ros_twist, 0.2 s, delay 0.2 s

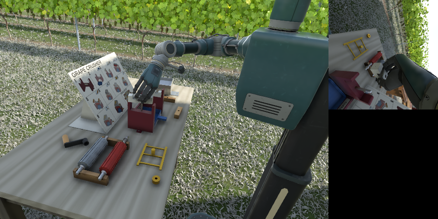R 465 -4 972, 43 25 -87, -51 86 0, 21, tips 16 29 124, 21 64 125, 4 64 125, -12 62 121, -27 60 109. Base. Camera 71 609 1325, 38 -79 -48, -88 -47 8

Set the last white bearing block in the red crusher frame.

twist: {linear: {x: 0.037, y: -0.080, z: 0.023}, angular: {x: 0.02, y: 0.01, z: -0.43}}
gripper: {position: 0.006}
thumb: {thumb_x: 0.000, thumb_y: 0.000, thumb_z: 0.000}
index: {index_x: 0.000, index_y: 0.000, index_z: 0.000}
middle: {middle_x: 0.000, middle_y: 0.000, middle_z: 0.000}
ring: {ring_x: 0.000, ring_y: 0.000, ring_z: 0.000}
little: {little_x: 0.000, little_y: 0.000, little_z: 0.000}
cmd_vel: {linear: {x: 0.000, y: 0.000}, angular: {z: 0.00}}
